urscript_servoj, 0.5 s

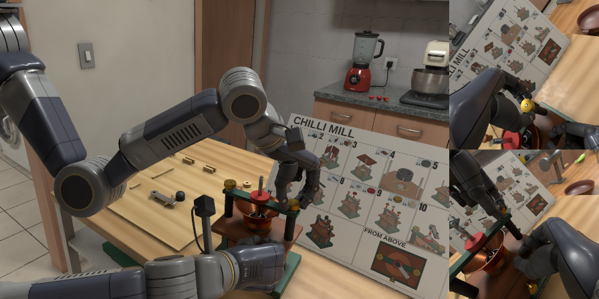R joints 66 -19 -62 99 37 -32 16, 512 -36 987, 44 80 -41, 88 -48 1, 0, tips 19 34 124, 17 55 124, 6 44 73, -10 40 64, -21 40 58. L joints -44 47 19 76 -33 -87 25, 571 -31 1064, 0 0 -100, -99 -11 0, 20, tips 15 -27 125, 24 -62 126, 6 -62 125, -10 -40 66, -22 -39 60. Torso joints 701. Base. Camera 269 -473 1392, 31 86 -40, 94 -33 3
servoj([1.1484, -0.3321, -1.0797, 1.7231, 0.6488, -0.5618, 0.2778]) # right
rq_move(255) # right
set_thumb([0.019, 0.034, 0.124]) # right
set_index([0.017, 0.055, 0.124]) # right
set_middle([0.006, 0.044, 0.073]) # right
set_ring([-0.010, 0.040, 0.064]) # right
set_little([-0.021, 0.040, 0.058]) # right
servoj([-0.7645, 0.8195, 0.3278, 1.3270, -0.5701, -1.5207, 0.4329]) # left
rq_move(203) # left
set_thumb([0.015, -0.027, 0.125]) # left
set_index([0.024, -0.062, 0.126]) # left
set_middle([0.006, -0.062, 0.125]) # left
set_ring([-0.010, -0.040, 0.066]) # left
set_little([-0.022, -0.039, 0.060]) # left
set_torso([0.701])
set_base([0.000, 0.000, 0.0000])

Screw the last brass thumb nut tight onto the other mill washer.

servoj([1.1587, -0.3272, -1.0907, 1.7057, 0.6340, -0.5651, 0.2837]) # right
rq_move(246) # right
set_thumb([0.015, 0.033, 0.124]) # right
set_index([0.015, 0.060, 0.125]) # right
set_ring([-0.010, 0.041, 0.064]) # right
servoj([-0.6798, 0.7949, 0.3660, 1.3867, -0.2427, -1.4862, -0.0887]) # left
rq_move(255) # left
set_thumb([0.019, -0.062, 0.111]) # left
set_index([0.021, -0.045, 0.119]) # left
set_middle([0.005, -0.046, 0.118]) # left
set_ring([-0.010, -0.040, 0.062]) # left
set_little([-0.020, -0.039, 0.056]) # left
set_torso([0.700])
set_base([0.000, 0.000, -0.0002])
